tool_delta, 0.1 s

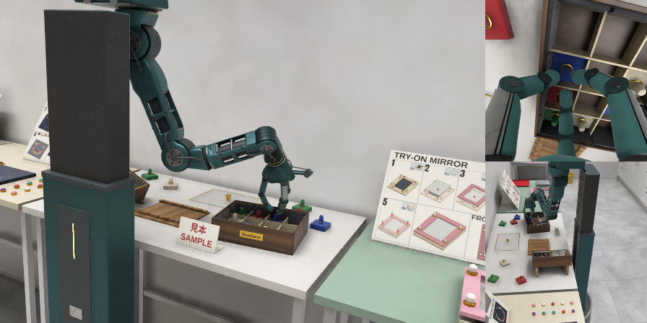R 134 458 1345, 4 100 8, -63 9 -77, 20, tips 0 -19 152, 16 9 153, -16 9 152. Base. Camera 538, 1 23 97, 100 -6 0

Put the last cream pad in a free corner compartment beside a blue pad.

R483496480499499495503t500499500i502501500m498501500
